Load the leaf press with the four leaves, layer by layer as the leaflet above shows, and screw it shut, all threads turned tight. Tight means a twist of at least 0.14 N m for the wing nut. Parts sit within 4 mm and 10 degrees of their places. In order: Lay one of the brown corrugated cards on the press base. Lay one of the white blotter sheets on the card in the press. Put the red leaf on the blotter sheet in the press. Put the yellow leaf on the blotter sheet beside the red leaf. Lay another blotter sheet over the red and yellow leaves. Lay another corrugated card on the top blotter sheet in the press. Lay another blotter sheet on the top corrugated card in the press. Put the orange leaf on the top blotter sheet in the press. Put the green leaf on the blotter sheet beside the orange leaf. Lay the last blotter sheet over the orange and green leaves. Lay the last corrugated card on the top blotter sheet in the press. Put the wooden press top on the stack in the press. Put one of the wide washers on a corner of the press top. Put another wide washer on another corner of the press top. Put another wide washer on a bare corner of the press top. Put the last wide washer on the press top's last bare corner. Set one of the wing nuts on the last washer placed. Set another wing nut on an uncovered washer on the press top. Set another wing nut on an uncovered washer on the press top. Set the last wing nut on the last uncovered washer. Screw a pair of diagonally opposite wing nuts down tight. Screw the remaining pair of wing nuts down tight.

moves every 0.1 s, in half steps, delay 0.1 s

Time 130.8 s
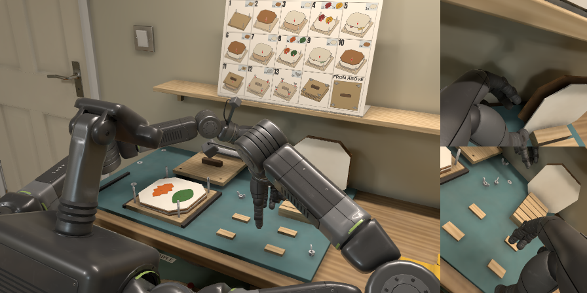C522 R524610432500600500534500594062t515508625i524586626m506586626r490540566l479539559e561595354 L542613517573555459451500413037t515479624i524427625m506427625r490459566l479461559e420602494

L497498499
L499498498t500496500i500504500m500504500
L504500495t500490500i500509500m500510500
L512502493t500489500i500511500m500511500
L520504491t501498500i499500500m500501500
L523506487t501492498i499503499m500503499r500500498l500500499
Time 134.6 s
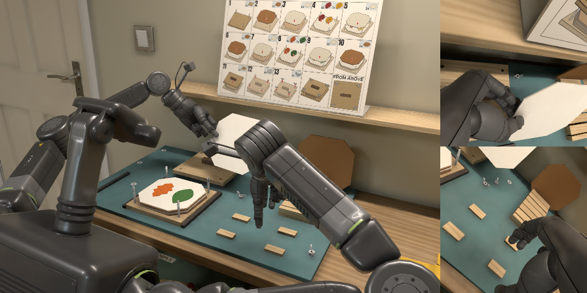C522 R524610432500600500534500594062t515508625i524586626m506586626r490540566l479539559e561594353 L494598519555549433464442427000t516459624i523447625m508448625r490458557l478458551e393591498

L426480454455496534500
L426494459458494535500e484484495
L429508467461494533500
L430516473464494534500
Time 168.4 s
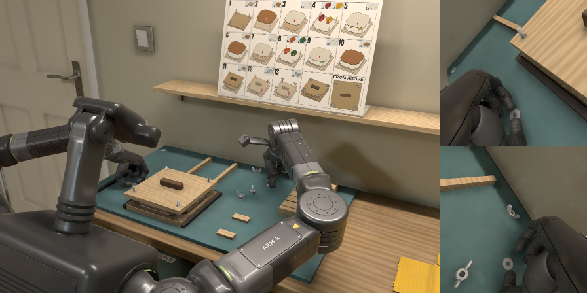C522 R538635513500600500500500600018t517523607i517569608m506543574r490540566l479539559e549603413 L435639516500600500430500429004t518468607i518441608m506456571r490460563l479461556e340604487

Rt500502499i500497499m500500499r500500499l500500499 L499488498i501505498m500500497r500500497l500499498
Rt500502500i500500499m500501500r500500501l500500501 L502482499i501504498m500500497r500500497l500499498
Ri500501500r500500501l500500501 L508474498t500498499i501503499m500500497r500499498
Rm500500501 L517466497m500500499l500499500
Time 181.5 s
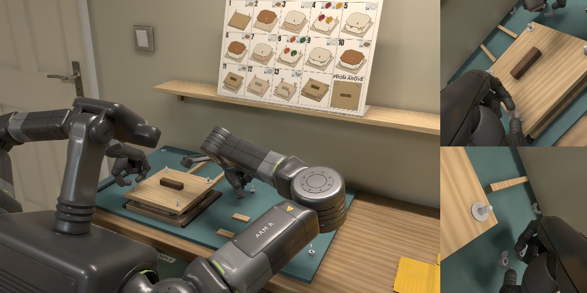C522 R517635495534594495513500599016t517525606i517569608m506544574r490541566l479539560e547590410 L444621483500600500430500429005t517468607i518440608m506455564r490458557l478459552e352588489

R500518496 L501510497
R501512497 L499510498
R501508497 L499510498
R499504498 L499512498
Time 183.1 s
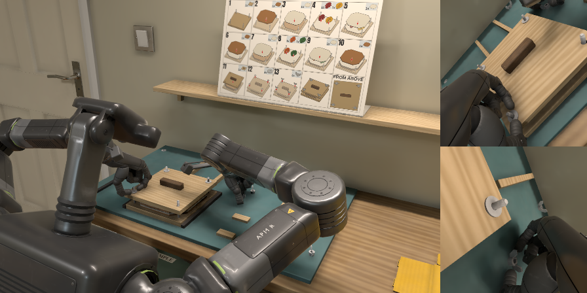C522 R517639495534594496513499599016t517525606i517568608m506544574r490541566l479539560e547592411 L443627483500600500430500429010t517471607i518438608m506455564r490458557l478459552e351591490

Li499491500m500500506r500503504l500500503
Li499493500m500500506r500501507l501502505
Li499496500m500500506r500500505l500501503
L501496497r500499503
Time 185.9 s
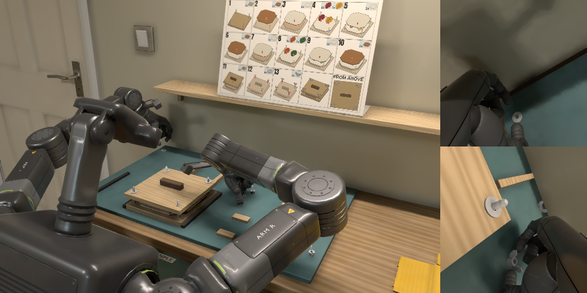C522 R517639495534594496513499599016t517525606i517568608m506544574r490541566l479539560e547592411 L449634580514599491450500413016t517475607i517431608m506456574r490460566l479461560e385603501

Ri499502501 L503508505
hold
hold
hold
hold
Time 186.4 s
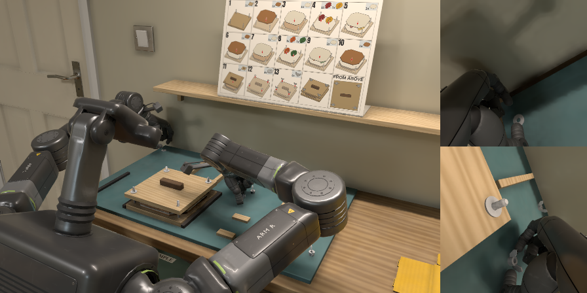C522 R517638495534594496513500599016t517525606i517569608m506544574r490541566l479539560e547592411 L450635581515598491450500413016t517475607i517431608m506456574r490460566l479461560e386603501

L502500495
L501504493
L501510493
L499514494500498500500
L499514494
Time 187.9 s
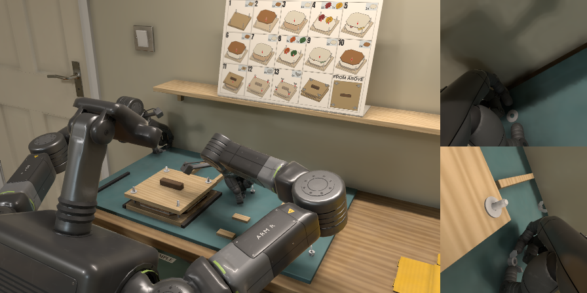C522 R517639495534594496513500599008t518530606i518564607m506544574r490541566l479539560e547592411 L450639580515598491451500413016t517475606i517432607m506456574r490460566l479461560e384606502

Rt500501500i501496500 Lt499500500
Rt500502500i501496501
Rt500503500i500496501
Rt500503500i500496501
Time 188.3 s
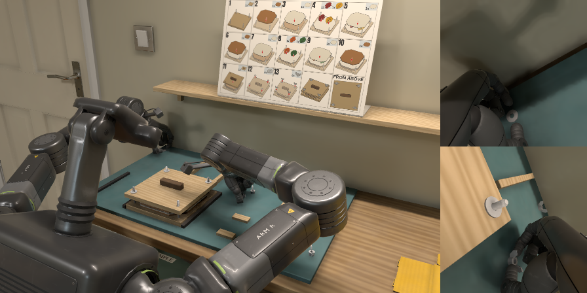C522 R517638495534594496513500599004t518533606i519559608m506544574r490541566l479539560e547592411 L450639580515598491451500413016t517475606i517432607m506456574r490460566l479461560e384606502

Rt500504500i500498500
Rt500501499i500499499
Rt501502498i501496498m500500497r500500497l500500498
R501500497t501502498l501500497
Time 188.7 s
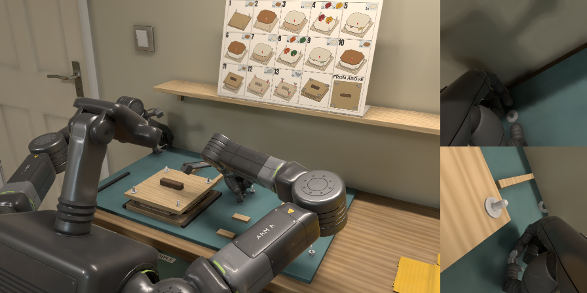C522 R517639495534594496513500599002t517534606i519558607m506544573r490540565l479539559e547592411 L450639580515598491451500413016t517475606i517432607m506456574r490460566l479461560e384606502

R501496497t501504498i501495498m500500497r500500497
R501492497i500496499m500500497r500500497l501501497
R501486497t500503499m500500497
R501476493501500502500t500502500i500498500m500500497r500500497l500500498
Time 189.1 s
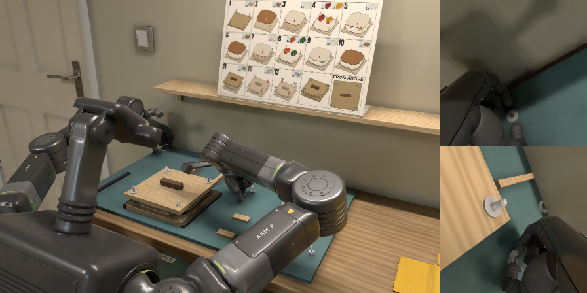C522 R517638495534594495513500599002t518534606i518557607m506544569r490540561l479540555e547591411 L450639580515598491451500413016t517475606i517432607m506456574r490460566l479461560e384606502

R501466481500498504500m500500497r500501498l500501498
R503456461500494509500m500500499l500501499
R505448435501492513500m500500501
R508440413501488518500e541494422
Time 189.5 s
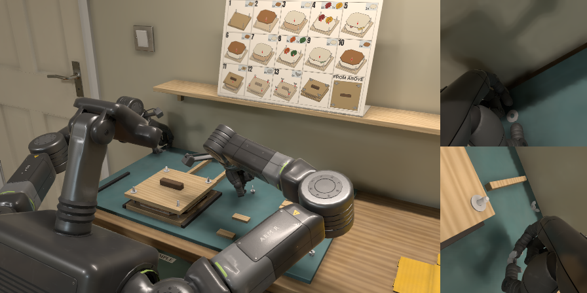C522 R517629488529596497510500600002t518534607i518557608m506544567r490541560l479540554e551590403 L450639580515598491451500413016t517475606i517432607m506456574r490460566l479461560e383606502

R509438401500486521500e539496407 Lt500500501
R510436396499486523500t500503498i501497498e538504401
R509438394499486523500m500500499e532510402
R509438398499486523500t500504498i501496498m500500498r500501499l500500499
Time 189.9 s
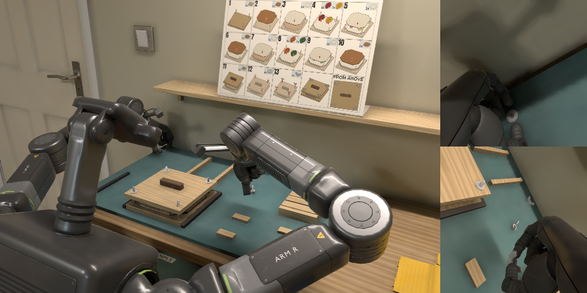C522 R518617467514599500500500600002t518534606i519557608m506544567r490541560l479540554e559590382 L450639580515598491451500413016t517475607i517432607m506456574r490460566l479461560e384606501

R508440404498486522500m500501497r500501498l500501499 Lt501500500
R507452418498488517500r500501498l500501498 Lt500500499
R504464442498492513500t500505498i500495498m500501498r500501498
R502478467498496508500
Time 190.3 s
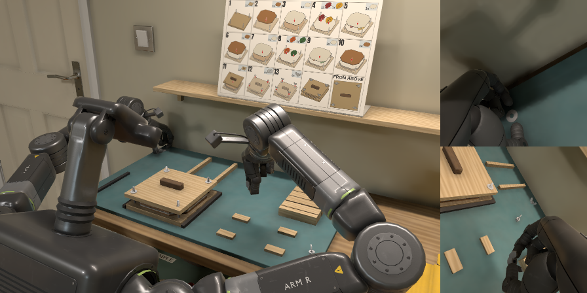C522 R520607450502600501492500600002t517534606i519557608m506545564r490542557l478541552e562593368 L450639580515599491451500413016t517475606i517432607m506456574r490460566l479461560e384606501

R499490487t501504498i501496498
Rt501503499i501498499m500499501
Rm500499502r500499502l501499501 Lt500500501
Rm500499503l501499502
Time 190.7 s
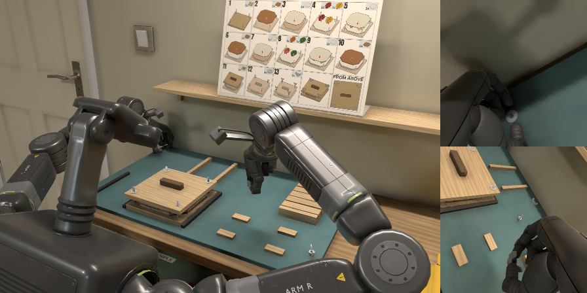C522 R520606449500600500491500600002t517534606i519557608m506544565r490542557l478541552e562593367 L450639580515598491451500413016t517475606i517432607m506456574r490460566l479461560e384606501

Ri500497499r500499502
hold
R497498499
hold
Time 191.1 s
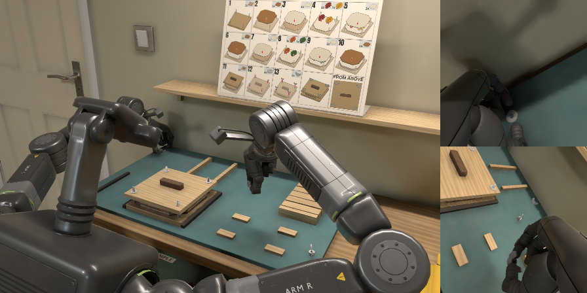C522 R519606449500600500491500600002t517534607i519557608m506544567r490541559l479540554e562593367 L450639580515599491451500413016t517474607i517432607m506456574r490460566l479461560e384606501

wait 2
L498500497t501495500i501504501
Rm500500501r500500501l500500501
Li500505500
Lt500498500i500505500
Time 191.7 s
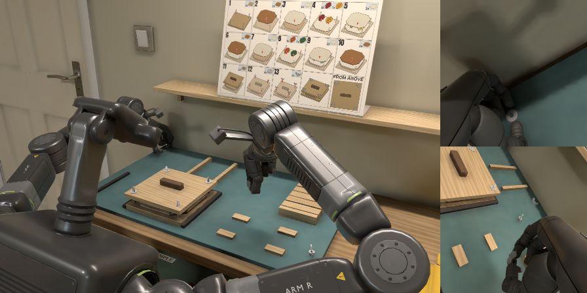C522 R519606449500600500491500600002t517534607i519557608m506544567r490541560l479540554e562593367 L450639580515599491451500413010t518471606i518435608m506456574r490460566l479461560e383606501

Li501505500
Lt500498500i501505500
Lt500497500i501505500
Lt500496500i500505500
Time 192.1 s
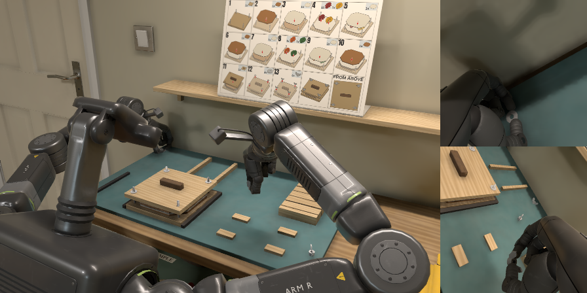C522 R519606449500600500491500600002t517534607i519557608m506544567r490541560l479540554e562593367 L450639580515599491451500413005t518469606i519441608m506456574r490460566l479461560e384606501

Lt500496500i500505500
Li500505500
Lt500497500
Lt499497500
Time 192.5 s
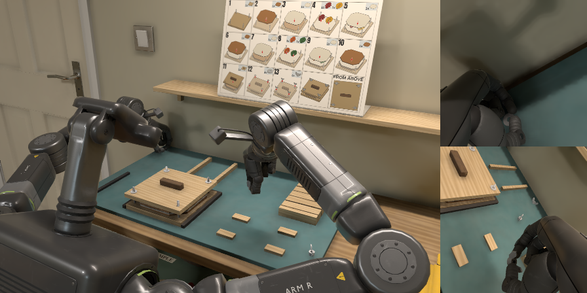C522 R519606449500600500491500600002t517534607i519557608m506544567r490541560l479540554e562593367 L450639580515599491451500413000t518464606i519448608m506456574r490460566l479461560e384606501

Lt499497500
Lt500496500
Lt500496500
Lt500496500
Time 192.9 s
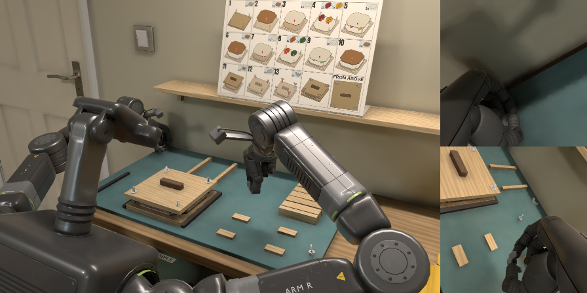C522 R519606449500600500491500600002t517534607i519557608m506544567r490541560l479540554e562593367 L450639580515599491451500413000t517461606i519448608m506456574r490460566l479461560e383606501

Lt500499499i500503499
Lt501497498i501505497m500500497r500500497l500500498
hold
L499496498m500500497r500500497l501500497
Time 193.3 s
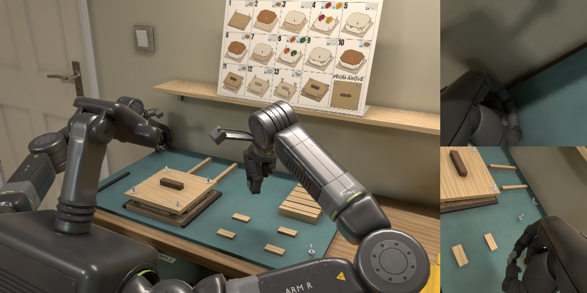C522 R519606449500600500491500600002t517534607i519557608m506544567r490541560l479540554e562593367 L450640580515599491451500413000t518460606i519449608m507456572r490460564l479461558e383606501

L499490498m500500497r500500497
L499482498m500500497l501500498
R499498498 L501470490m500500497r500500497l500500498
L503458477m500500497l500500498
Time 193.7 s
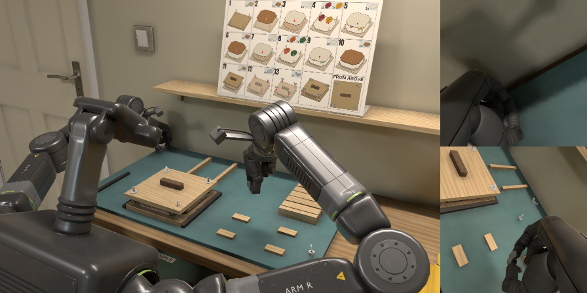C522 R519606449500600500491500600002t517534607i519557608m506544567r490541560l479540554e562593367 L450637580515598491451500413000t518460606i519449607m507456568r491460561l479461555e384604501

L508446457m500500497r499499498l500499498e478472494
L512432431e463464491
L516432411m500499498r500499499l500499499e456466488
L520444397r500499499l500499499e455472486
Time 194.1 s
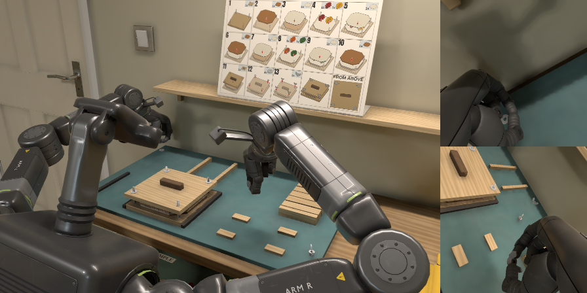C522 R519606449500600500491500600002t517534607i519557608m506544567r490541560l479540554e562593367 L452624567515599492451500413000t518460606i519449608m507456565r490459559l479460553e376598499

L523460386t500498499i500502499m500500501
L524480379m500501502r500499501l500500501
L526490375t500499499m500501503
L527494372r500500502
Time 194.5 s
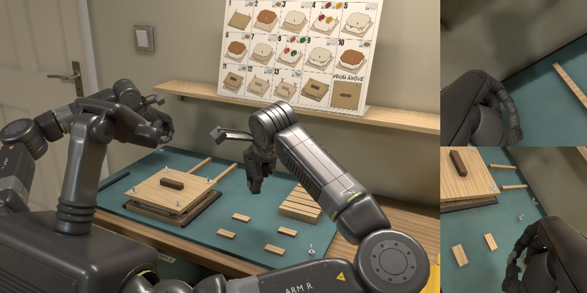C522 R519606449500600500491500600002t517534607i519557608m506544567r490541560l479540554e562593367 L458619543515599492451501413000t517460606i519449608m507456566r490458559l478459554e367594497

L525492373l501501501e492482493
L525492373e498478492
L525492373498502501500e508474493
L527496372e519476496
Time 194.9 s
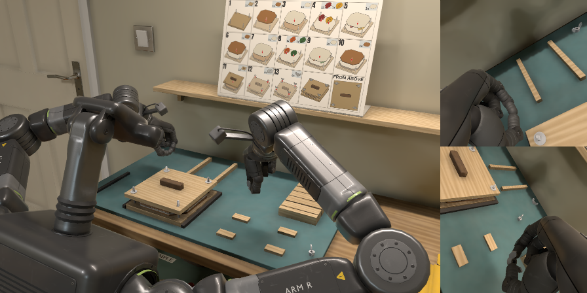C522 R519606449500600500491500600002t517534607i519557608m506544567r490541560l479540554e562593367 L463618517515599493451501413000t517461606i519449608m507456567r490459560l479460555e366590495

L528494374e532470496
L526494375e536468496
L525492373e543460492
L523494374e553458488
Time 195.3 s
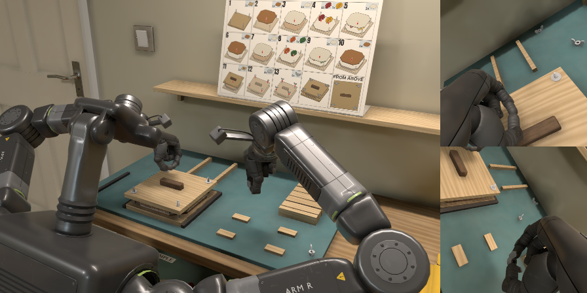C522 R519606449500600500491500600002t517534607i519557608m506544567r490541560l479540554e562593367 L469617491515599492451501413000t517461606i519449608m507456567r490459560l479460555e373582494

L523494382i500501499e559460487
L521494394e560462485
L516498418e548468484
L507502448
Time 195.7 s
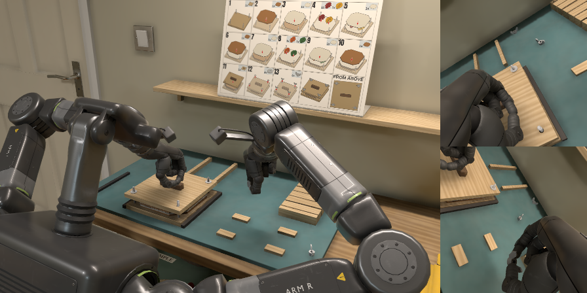C522 R520606449500600500491500600002t517534607i519557608m506544567r490541560l479540554e562593367 L473616469515599492451501413000t517461606i519449608m507456567r490459560l479460555e385574490

L503506477
L501504493
hold
L497500499
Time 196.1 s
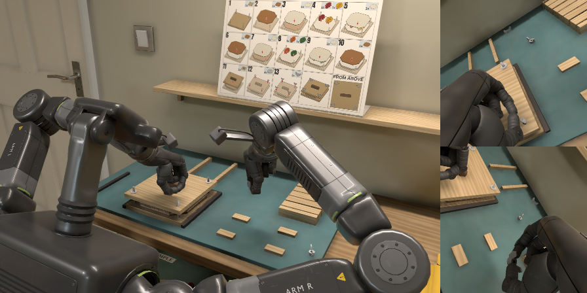C522 R520606449500600500491500600002t517534607i519557608m506544567r490541560l479540554e562593367 L474617466515599492451500413000t517461606i519449608m507456567r490459560l479460555e387573490

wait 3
Li500502499
hold
L496498500
hold
L496498500
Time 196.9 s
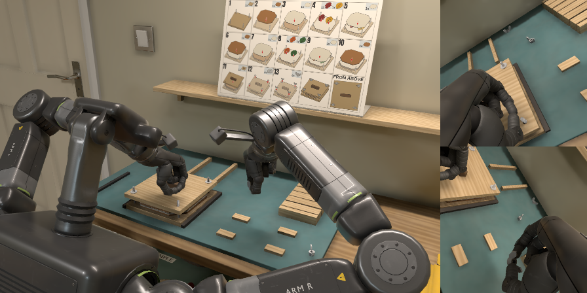C522 R520606449500600500491500600002t517534607i519557608m506544567r490541560l479540554e562593367 L474618466515599492451500413000t517461606i519449608m507456567r490459560l479460555e387573490

hold
hold
L490492503500502500500m500500501
L483486510500504500500t500502500i500498500m500500502r500501502l500500501
L460482527501510502500t500508501i499489500r500500502l500501503
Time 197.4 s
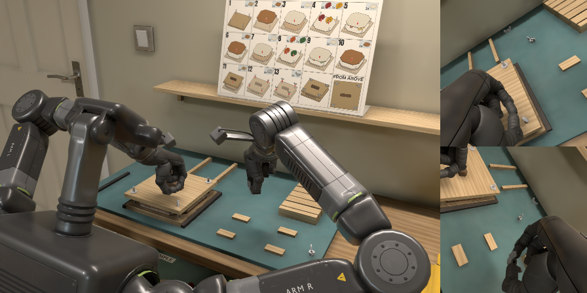C522 R520606449500600500491500600002t517534607i519557608m506544567r490541560l479540554e562593367 L472616467514599492449500414000t517461606i519448608m507456568r490459561l479460555e384574490

L439480543504518503500t500512501i498484500m499500502r499499504l500501504
L419482560505522504500t500511501i498486500m499500502r499500503l500501504
L408486568506526506500t500507500i499493500m500500505r500500502l500500502e383554499
L403488573506528506500m500500504r500501501e381558489
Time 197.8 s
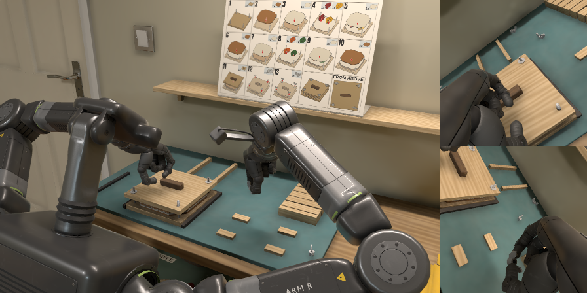C522 R519606449500600500491500600002t517534607i519557608m506544567r490541560l479540554e562593367 L457613478510599493437501422014t517474607i517432608m506457572r490459565l478461559e364582491

L405488572507528505500r500501501e392558480
L405488572507528505500
L404486570506528506500
L406486569506528506500
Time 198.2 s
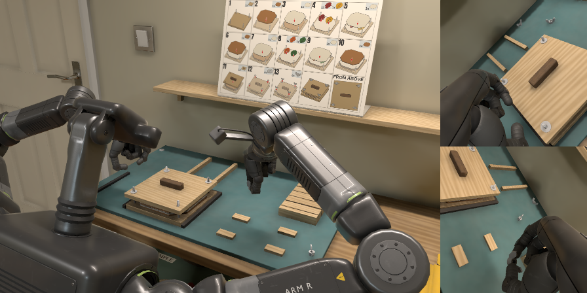C522 R519606449500600500491500600002t517534607i519557608m506544567r490541560l479540554e562593367 L437611494506600495423501436016t517475607i517432608m506457574r490460566l478461559e343595486

L407488571508528507500
L409490567508526507500
L417490560506524506500
L438490544505518504500e479510482
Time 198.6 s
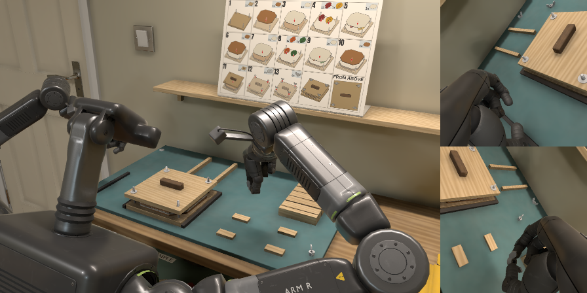C522 R519606449500600500491500600002t517534607i519557608m506544567r490541560l479540554e562593367 L418609508501600498412500452016t517475607i517432608m506457574r490460566l478461559e332603481

L461492529504512503500
L482494513
L495498503501502502500
hold
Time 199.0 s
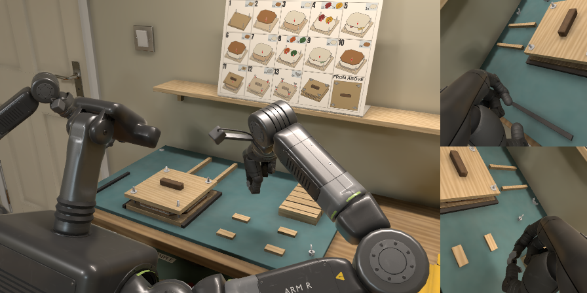C522 R519606449500600500491500600002t517534607i519557608m506544567r490541560l479540554e562593367 L413609512500600500410500457016t517475607i517432608m506457574r490460566l478461559e330603479

hold
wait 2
L503496496
hold
hold
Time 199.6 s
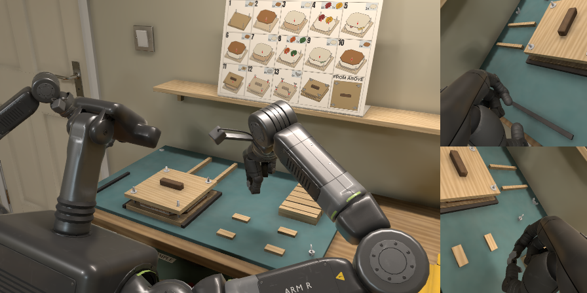C522 R519606449500600500491500600002t517534607i519557608m506544567r490541560l479540554e562593367 L413608512500600500410500457016t517475607i517432608m506457574r490460566l478461559e331603479

hold
L506504510500496500500
L516510528500492500500
L529520555500486500500
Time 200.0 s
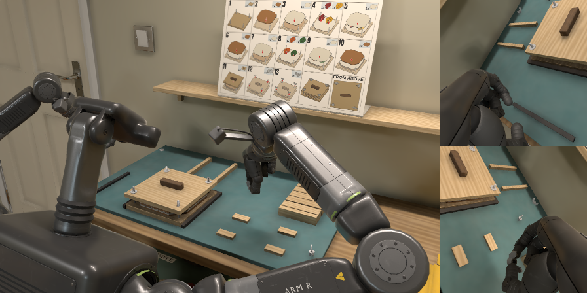C522 R519606449500600500491500600002t517534607i519557608m506544567r490541560l479540554e562593367 L414610515500600500411500455016t517475607i517432608m506457574r490460566l478461559e332603480

L539528577500480500500
L548534593500476500500e546494536
L551536600502474499500e556490538
L550536601502474499500e560494537
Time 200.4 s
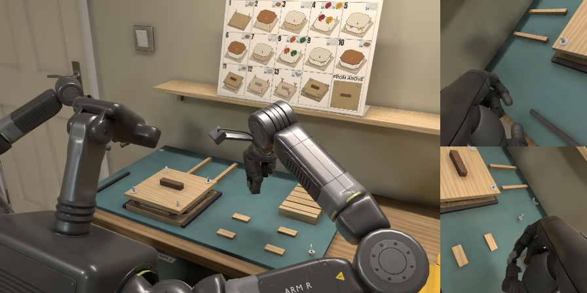C522 R519606449500600500491500600002t517534607i519557608m506544567r490541560l479540554e562593367 L424617534500600499419499441016t517475607i517432608m506457574r490460566l478461559e341601487

L550536601502474499500e567494538
L551538602503474501500e577496539
L551538602503472501500e582498536
L551538602502472499500e590498534
